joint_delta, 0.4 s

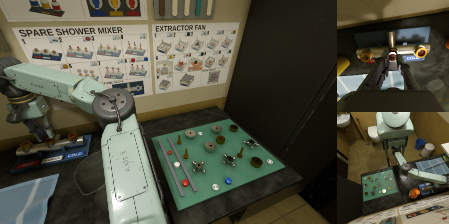R joints 0 110 -89 62 -72 99 -114, 751 337 105, 0 0 -100, -4 -100 0, 18. Torso joints 601. Base. Head -13 34. Camera 242 -21 489, 80 -19 -57, -23 -97 0

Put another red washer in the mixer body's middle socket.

R502495498506498494502497 B500500500 E501500
